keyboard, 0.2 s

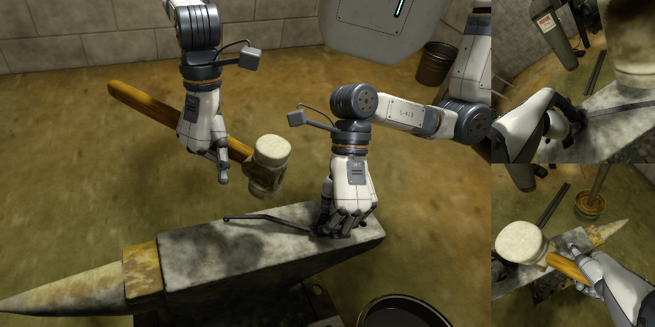R 0 436 444, 50 85 19, -50 46 -74, 0, tips 64 97 78, 21 32 76, 5 29 63, -12 29 57, -27 33 62. L 175 522 368, -16 99 -6, -20 2 98, 2, tips 15 -37 125, 22 -52 123, 6 -56 125, -10 -40 66, -21 -39 60. Camera 539, 4 71 70, 100 -6 0

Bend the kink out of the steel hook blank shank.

L> z9 index 0 -2 0
